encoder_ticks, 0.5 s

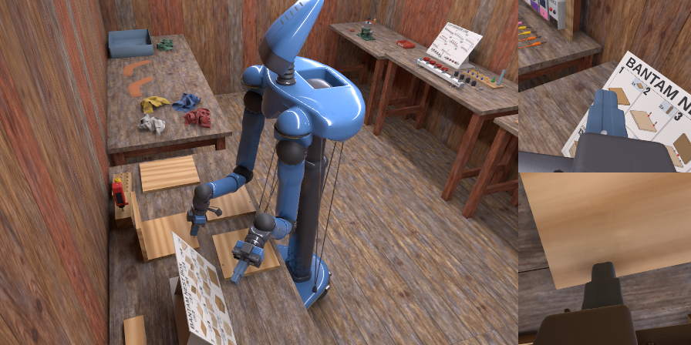R joints -41 13 101 -10 -102 38, 456 61 51, 26 0 -96, -1 -100 0, 0. L joints 49 -4 142 3 -63 -2, 395 558 304, 67 69 -26, 72 -70 0, 0. Torso joints 612. Base. Camera 578 1312 1300, -26 -76 -60, -95 31 2
1581,2195,3195,1931,886,2485,0,2600,2002,3663,2080,1327,2025,0,612,0,0,2048

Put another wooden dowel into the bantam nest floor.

1583,2192,3162,1936,916,2489,0,2595,2008,3657,2075,1325,2028,0,611,0,0,2048
